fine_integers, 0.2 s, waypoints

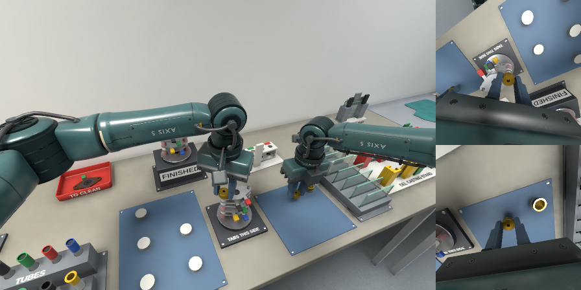R 509 -230 36, 0 0 -100, 27 -96 0, 25. L 441 -17 121, 0 0 -100, 36 93 0, 25. Base. Head 0 37. Camera 116 0 504, 80 0 -60, -1 -100 0
50860,-22976,3568,-31084,-4314,9,2504,44069,-1666,12068,5730,30842,3,2472,0,0,0,-51,6466

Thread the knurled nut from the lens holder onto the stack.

50960,-22976,8668,-31065,-4449,9,2098,44070,-1763,11968,13270,28426,-15,2084,-6,-23,-1,-49,6458
